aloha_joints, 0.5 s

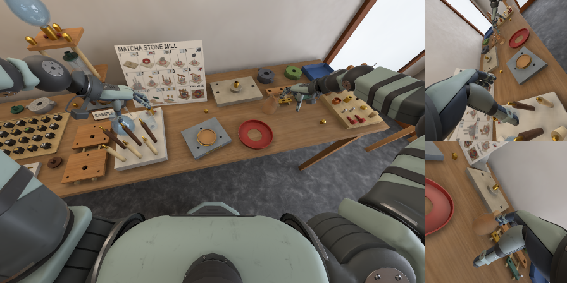R joints 121 50 38 74 27 -26 -80, 607 -360 140, 0 0 -100, 87 49 0, 81, tips 13 -10 103, 20 89 104, 5 89 105, -8 34 56. L joints 160 5 -35 115 -53 -29 -52, 440 261 261, 0 -1 -100, -63 78 0, 81, tips 13 10 103, 18 -89 104, 3 -89 105, -11 -90 102. Torso joints 689. Base. Head 0 60. Camera 121 -1 625, 49 0 -87, 0 -100 0
[2.789, 0.090, -0.616, 2.001, -0.933, -0.504, -0.901, 1.00, 0.013, 0.010, 0.103, 0.018, -0.089, 0.104, 0.003, -0.089, 0.105, -0.011, -0.090, 0.102, 2.111, 0.865, 0.655, 1.293, 0.464, -0.448, -1.395, 1.00, 0.013, -0.010, 0.103, 0.020, 0.089, 0.104, 0.005, 0.089, 0.105, -0.008, 0.034, 0.056, 0.689, 0.000, 0.000, 0.000, 0.001, 1.050]

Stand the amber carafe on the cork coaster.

[2.789, 0.090, -0.616, 2.001, -0.933, -0.504, -0.901, 1.00, 0.013, 0.010, 0.103, 0.018, -0.089, 0.104, 0.003, -0.089, 0.105, -0.011, -0.090, 0.102, 2.082, 0.758, 0.709, 1.234, 0.532, -0.332, -1.167, 0.80, 0.013, 0.008, 0.107, 0.020, 0.077, 0.106, 0.005, 0.078, 0.105, -0.009, 0.034, 0.054, 0.689, 0.000, 0.000, 0.000, 0.003, 1.048]
